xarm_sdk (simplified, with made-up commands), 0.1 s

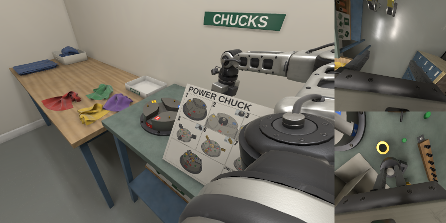R 241 -651 985, 1 0 -100, -33 -94 0, 23. L 351 187 1310, 1 0 -100, 0 100 0, 110. Base. Head -53 36. Camera 87 -71 1358, 50 -65 -58, -80 -61 -1
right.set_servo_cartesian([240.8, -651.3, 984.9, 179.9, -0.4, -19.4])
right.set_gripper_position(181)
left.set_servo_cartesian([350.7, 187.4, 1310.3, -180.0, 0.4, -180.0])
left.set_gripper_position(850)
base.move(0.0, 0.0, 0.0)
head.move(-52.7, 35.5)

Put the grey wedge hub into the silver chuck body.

right.set_servo_cartesian([246.2, -650.1, 985.5, 179.8, -0.1, -19.3])
right.set_gripper_position(2)
left.set_servo_cartesian([357.1, 188.3, 1307.6, -180.0, 0.0, -179.9])
base.move(43.3, -0.7, -1.9)
head.move(-52.6, 35.5)
